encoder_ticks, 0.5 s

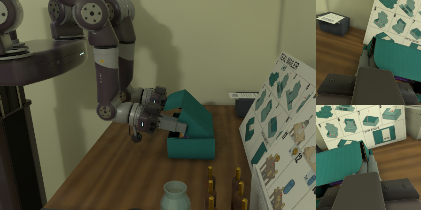R joints -26 46 80 55 28 -79 5, 503 -91 897, 97 -4 -22, -6 -100 -7, 6. L joints -26 53 67 68 28 -85 8, 500 96 899, 98 6 -21, 8 -99 8, 6. Torso joints 808. Base. Camera 565 -874 1225, -16 94 -31, 99 15 -4
1757,2574,2962,2674,2366,1152,2101,6,1757,2647,2807,2827,2371,1081,2144,6,808,0,0,2048

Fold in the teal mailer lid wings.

1756,2568,2985,2650,2365,1154,2100,16,1758,2651,2808,2824,2370,1076,2145,0,807,0,0,2048
